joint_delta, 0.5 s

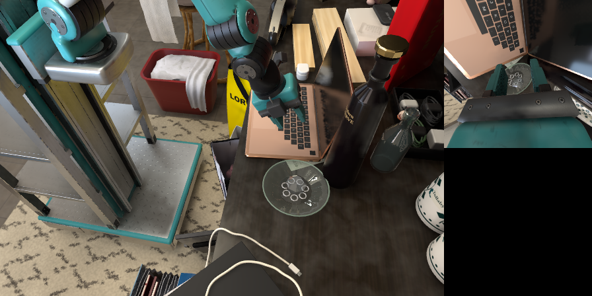R joints 13 44 111 -11 -2 74, 743 -169 855, 48 9 -88, 87 7 48, 44. Torso joints 654. Camera 725 -684 1374, -18 60 -78, 98 21 -7

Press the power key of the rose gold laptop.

R516419571493516489550
